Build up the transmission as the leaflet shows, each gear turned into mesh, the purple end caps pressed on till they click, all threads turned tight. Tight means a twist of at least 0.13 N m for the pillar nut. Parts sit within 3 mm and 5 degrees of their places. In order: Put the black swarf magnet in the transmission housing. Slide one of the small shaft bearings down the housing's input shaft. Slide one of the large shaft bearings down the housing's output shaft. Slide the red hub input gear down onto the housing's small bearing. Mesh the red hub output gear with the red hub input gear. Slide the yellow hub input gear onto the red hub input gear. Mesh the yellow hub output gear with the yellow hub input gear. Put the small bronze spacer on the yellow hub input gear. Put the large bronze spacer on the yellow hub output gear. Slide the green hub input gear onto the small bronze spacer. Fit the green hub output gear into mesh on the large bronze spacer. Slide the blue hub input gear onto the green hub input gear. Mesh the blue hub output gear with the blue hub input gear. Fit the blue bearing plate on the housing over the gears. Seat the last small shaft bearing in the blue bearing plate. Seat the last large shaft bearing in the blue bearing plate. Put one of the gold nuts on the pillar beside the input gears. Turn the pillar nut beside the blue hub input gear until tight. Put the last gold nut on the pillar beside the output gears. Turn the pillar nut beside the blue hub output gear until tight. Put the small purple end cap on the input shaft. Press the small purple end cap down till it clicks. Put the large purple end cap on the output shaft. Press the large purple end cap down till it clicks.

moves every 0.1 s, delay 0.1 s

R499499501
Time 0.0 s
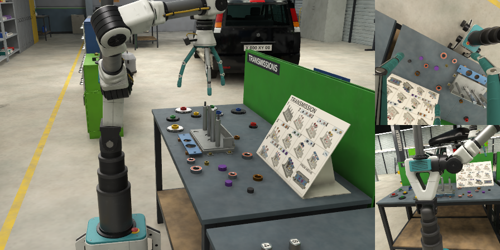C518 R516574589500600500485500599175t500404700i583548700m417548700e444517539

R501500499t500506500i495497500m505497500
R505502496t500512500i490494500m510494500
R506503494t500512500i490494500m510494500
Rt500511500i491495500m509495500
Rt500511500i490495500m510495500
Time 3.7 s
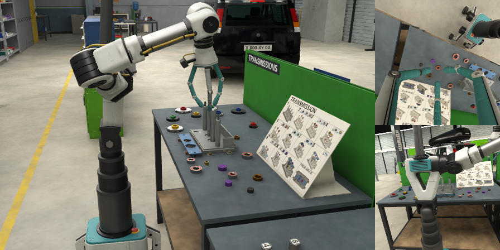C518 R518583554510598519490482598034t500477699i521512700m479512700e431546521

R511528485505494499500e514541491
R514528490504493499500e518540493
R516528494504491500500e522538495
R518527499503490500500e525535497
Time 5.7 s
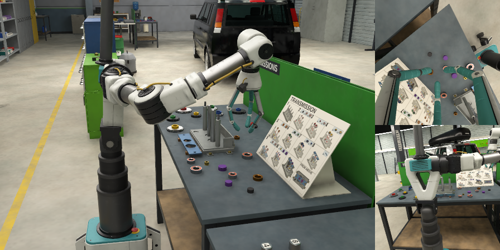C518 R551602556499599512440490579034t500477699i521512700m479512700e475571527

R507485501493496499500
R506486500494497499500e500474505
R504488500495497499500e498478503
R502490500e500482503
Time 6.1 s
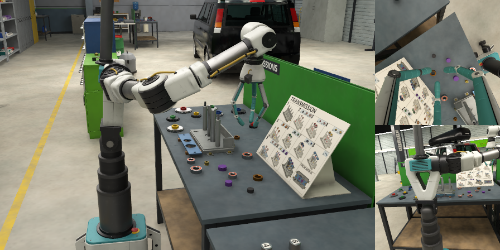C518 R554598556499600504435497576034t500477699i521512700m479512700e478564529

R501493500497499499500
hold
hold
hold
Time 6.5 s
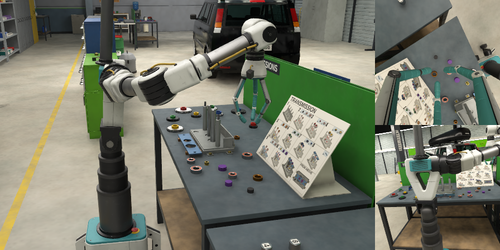C518 R555595555500600500434500575034t500477699i521512700m479512700e477559530

R499512501
R500527501
R501547501
R502560500
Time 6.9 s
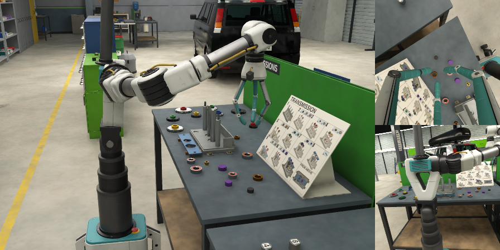C518 R555598555500600500434500575034t500477699i521512700m479512700e477561530

R502568501
R502571501
R502572501
R501572501e494516495
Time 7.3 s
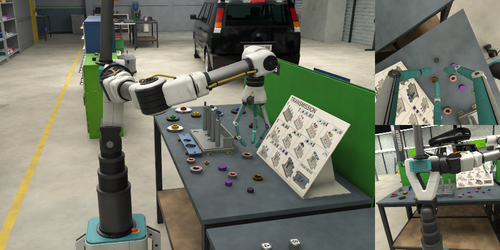C518 R556619555500600500434500575034t500477699i521512700m479512700e474567527

R501568500e496513497
R500562501
R500550501
R500538501
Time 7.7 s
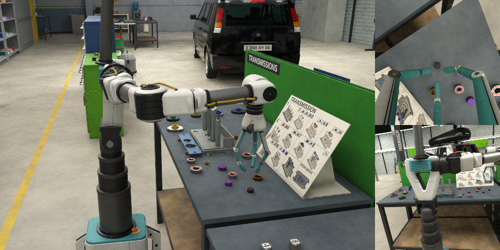C518 R557645555500600500434500575034t500477699i521512700m479512700e473573526

R499521501
hold
R499501501
hold
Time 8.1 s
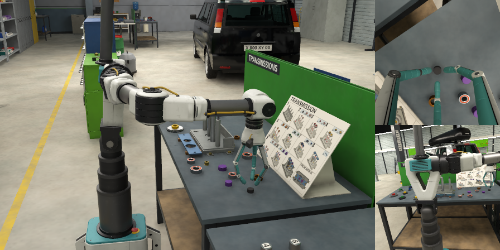C518 R557653555500600500434500575034t500477699i521512700m479512700e473574526

hold
hold
R498508501
R498517502
R498523501
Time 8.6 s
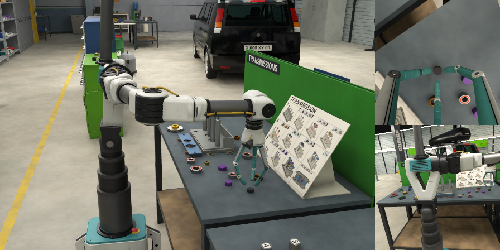C518 R557654555500600500434500575034t500477699i521512700m479512700e473574526

R499521501
R499514501
hold
hold
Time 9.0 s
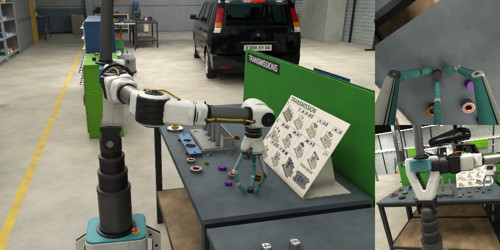C518 R557661555500600500434500575034t500477699i521512700m479512700e473576526

Rt500502500i497499500m503499500
Rt500508500i492496500m508496500
Rt500501500i497499499m503499499
Rt500507498i491495497m509495497
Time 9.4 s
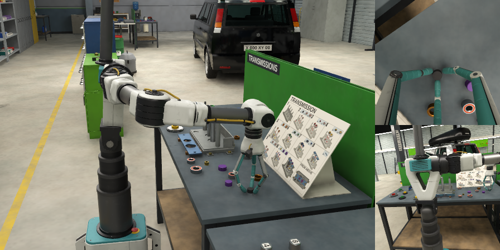C518 R557661555500600500434500575024t500482699i516509700m484509700e473576526

Rt500504500i496498500m504498500
Rt500499501i502501501m498501501
Rt500503499i495497498m505497498
Rt500509496i487492494m513492494
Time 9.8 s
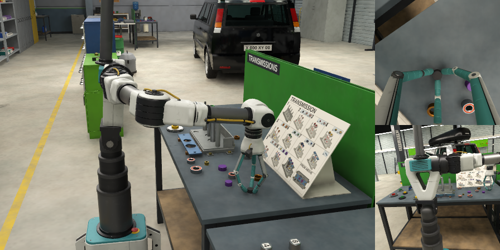C518 R557661555500600500434500575022t500482699i514509699m485509699e473576526

Rt500514495i482489493m518489493
Ri484490494
hold
hold
R497486505
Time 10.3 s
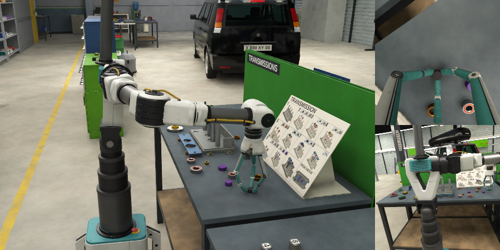C518 R557661555500600500434500575018t500484698i513508698m487508699e473576526

R495474511
R491463525
R487461539500501500500
R483463552e508490504
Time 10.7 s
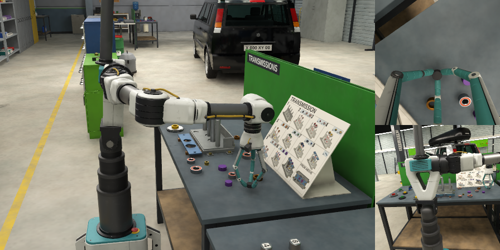C518 R556655558500600500434500575018t500484698i513508698m487508699e473575526

R481466559500502501500e511489506
R479467562
R479468563500502501500
R478469563500502500500
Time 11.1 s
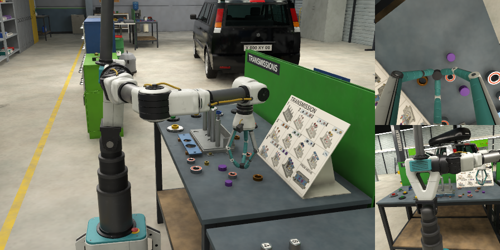C518 R550643578500600500436500577018t500484698i513508698m487508699e477571529

R478469563
R478470563500502500500
R479469563e527483520
R479470564501502501500e528481524
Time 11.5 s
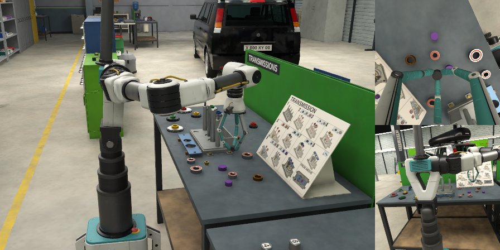C518 R544633599500600499437501578018t500484698i513508698m487508699e486567534

R479469564
R478469563501502500500
R478470563500502500500
R478470563500502500500
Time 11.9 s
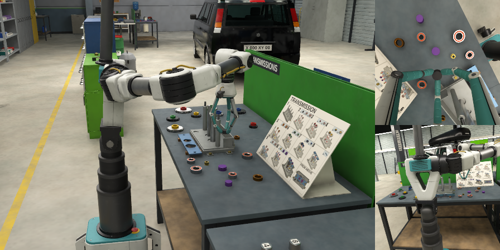C518 R538625617500600500439500579018t500484698i513508698m487508699e494561541

R478471564500502500500e529477540
R478473565e528477543
R477478566501502500500e527479547
R477485567501502500500e526482549
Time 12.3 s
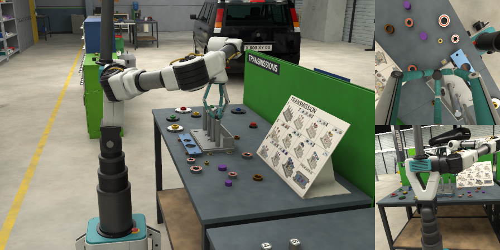C518 R531615640500600499441501580018t500484698i513508698m487508699e507551559

R477491568501502501500e525485552
R477496569500502501500e524487556
R477498569500502500500e521487559
R476501570500502500500
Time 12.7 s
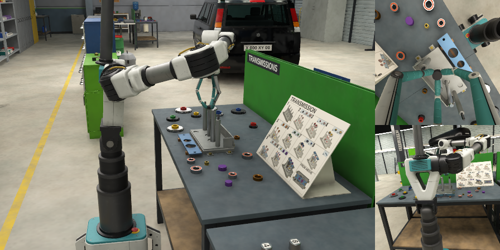C518 R525612660500600500442500582018t500484698i513508698m487508699e513547573

R476503569501502500500t500512496i484491494m516489493
R476507569501502500500
R478512566501502500500
R480518559
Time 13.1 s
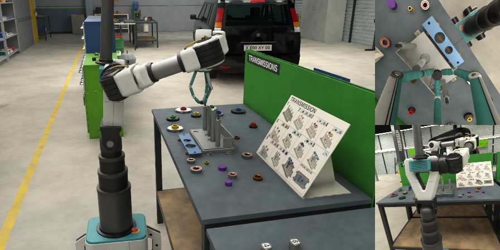C518 R518613682500600499444500583018t500483698i513508698m487508698e519543594

R483523549501502500500
R487525533
R492523520
R496516509
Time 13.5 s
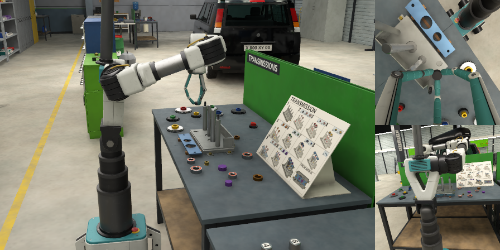C518 R513620700499600499446500584018t500483698i513508698m487508698e522545612

hold
hold
R498500501
hold
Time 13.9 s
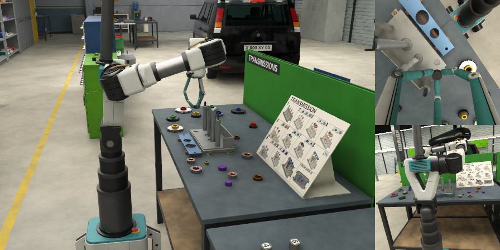C518 R512624702500600500446500584018t500483698i513508698m487508698e523547614

hold
hold
R499509501
R499520501
R499536501
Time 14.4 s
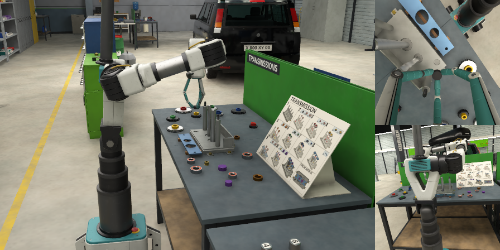C518 R512625702500600500446500584018t500483698i513508698m487508698e523547614

R499548501
R498555501i485490494
R498555501
R499548501500500499500
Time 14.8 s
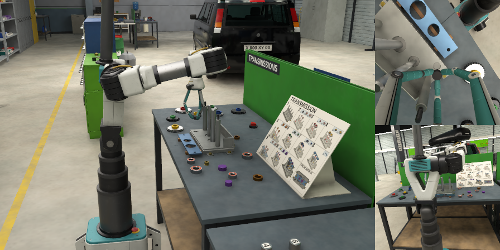C518 R512641702499600500446500584018t500483698i513508698m487508698e525555615

R499538501
R499528501
R499519501t500509497i489493496m512492495
R499510500t500503499i496497499m504497499e501504499
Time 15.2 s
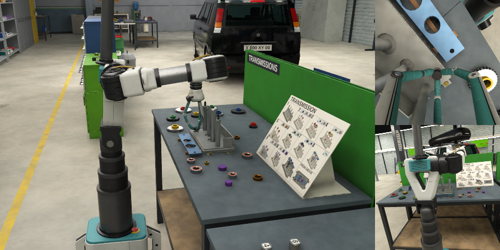C518 R512654702500600500446500584018t500483698i513508698m487508698e526562617

Rt500499500i501500500m499500500e500500499
Rt500499500i501501500m499501500
R499499501t500499500i502501500m498501500
Rt500498500i502501500m498501500
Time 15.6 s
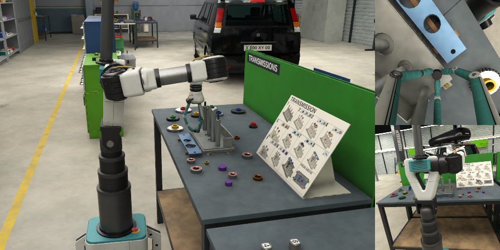C518 R512656702500600500446500584022t500481699i514508699m485509699e526563617

Rt500497500i503502500m497502500
Rt500498500i502501500
Rt500500499
R499492501t500501500
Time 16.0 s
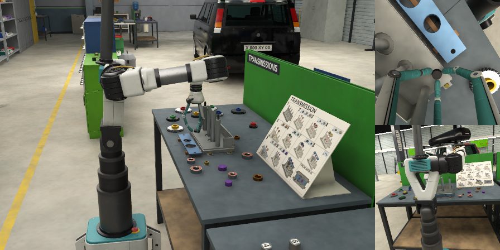C518 R512656702500600500446500584028t500479699i517510699m482510699e526562617

R499479501
R499461501t500499501i502501500m499500500
R499445500m499501500
R498434500t500498501i502502501m498501501
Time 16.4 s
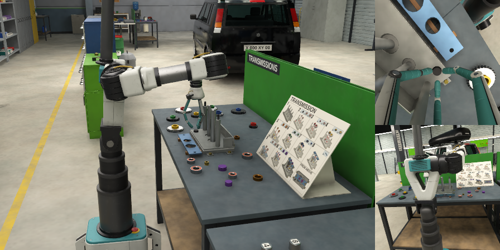C518 R512648702500600500446500584029t500479699i518510699m481511699e526560616

R499429499
R500432496i501501500
R502440489i501500500
R506452476500499500500t500495500i505502500m496502500
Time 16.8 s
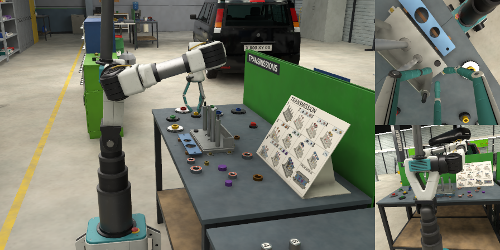C518 R512626701500600500446500584033t500477700i520512699m480512700e523549614

R510464460500498500500t500494500i505503500m495503500
R515475446
R517483437499498500500
R518489434499497500500
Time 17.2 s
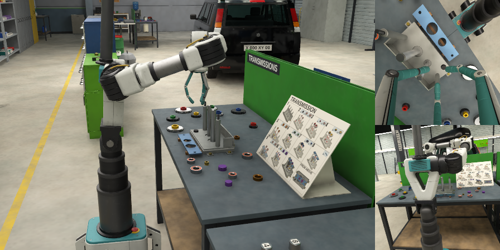C518 R516615688500600501445500583044t500471700i525515699m475514700e521544601

R518492432e484506433
R519495432499497500500
R519497431499497500500
R519501432499497500500
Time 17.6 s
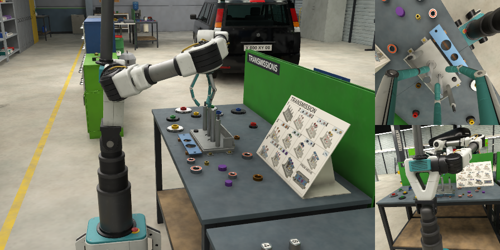C518 R522612665500600501442500582045t500471700i525515699m475515700e516546580

R519504432499497500500
R518511433
R517519435499497500500
R517527437e468525450
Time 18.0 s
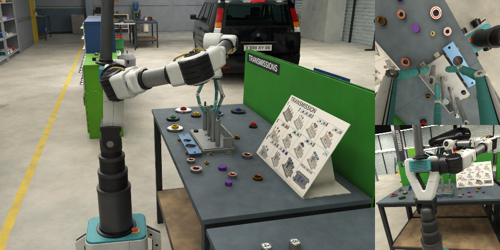C518 R529614643500600501440500580045t500471700i525515699m475515700e507552560

R517531439499497500500e467523455
R517534441
R516535441499498500500
R516536441500498500500
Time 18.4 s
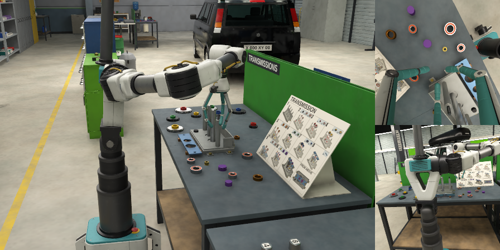C518 R534625622500600500437500578045t500471700i525515699m475515700e497559544

R516536441500497500500
R516536441
R516536441499498499500
R515538445499498499500
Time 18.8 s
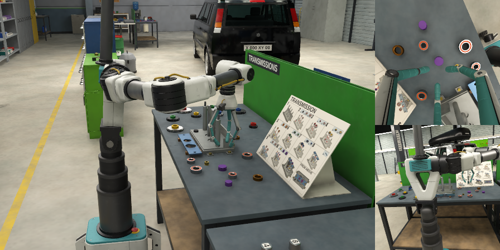C518 R540639600499600501435499576045t500471700i525515699m475515700e483569532

R513540451499498499500
R509538463
R506533476e490507494
R503523488
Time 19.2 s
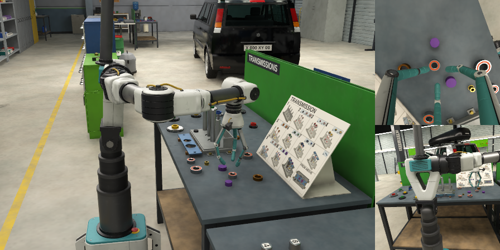C518 R544650587500600500434500575045t500471700i525515699m475515700e478573528

R500513496
hold
hold
hold
